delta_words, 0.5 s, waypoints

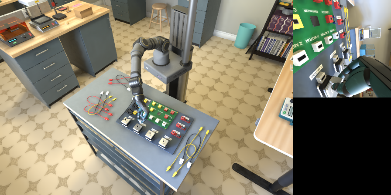R -77 830 597, -38 80 -46, 79 2 -61, 6, tips 13 28 105, 13 54 105, 6 37 54. Base. Camera 1758, -4 73 68, 100 5 0

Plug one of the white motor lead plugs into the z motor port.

R down 6 tipaway 0 close 6t500505499i501495499m500500500
